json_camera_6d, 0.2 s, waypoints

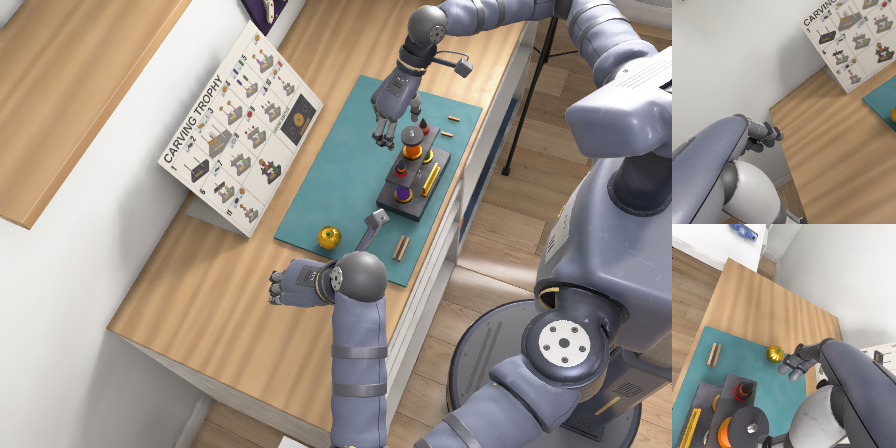R 134 -193 1280, 14 46 88, -69 68 -25, 68, tips 15 5 124, 24 88 125, 6 88 125, -10 40 66, -21 39 59. L -31 114 1024, 13 45 88, 90 31 -29, 96, tips 15 12 123, 21 -106 124, 4 -106 125, -13 -107 122, -28 -104 102. Base. Camera 2114, -13 -45 -88
{"right": {"position": [0.134, -0.193, 1.280], "rotation": [0.711, 0.570, -0.412, -0.689, 0.681, -0.246], "gripper": 0.068, "thumb": [0.015, 0.005, 0.124], "index": [0.024, 0.088, 0.125], "middle": [0.006, 0.088, 0.125], "ring": [-0.010, 0.040, 0.066], "little": [-0.021, 0.039, 0.059]}, "left": {"position": [-0.031, 0.114, 1.024], "rotation": [0.408, -0.837, 0.363, 0.903, 0.313, -0.295], "gripper": 0.096, "thumb": [0.015, 0.012, 0.123], "index": [0.021, -0.106, 0.124], "middle": [0.004, -0.106, 0.125], "ring": [-0.013, -0.107, 0.122], "little": [-0.028, -0.104, 0.102]}, "base": [0.000, 0.000, 0.000]}

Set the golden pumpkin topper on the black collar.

{"right": {"position": [0.092, -0.165, 1.270], "rotation": [0.763, 0.515, -0.392, -0.631, 0.725, -0.277], "gripper": 0.068, "thumb": [0.015, 0.005, 0.124], "index": [0.024, 0.088, 0.125], "middle": [0.006, 0.088, 0.125], "ring": [-0.010, 0.040, 0.065], "little": [-0.021, 0.039, 0.059]}, "left": {"position": [-0.033, 0.115, 1.024], "rotation": [0.408, -0.838, 0.362, 0.903, 0.312, -0.296], "gripper": 0.096, "thumb": [0.015, 0.012, 0.123], "index": [0.021, -0.106, 0.124], "middle": [0.004, -0.106, 0.125], "ring": [-0.013, -0.107, 0.122], "little": [-0.028, -0.104, 0.102]}, "base": [0.000, 0.000, 0.001]}
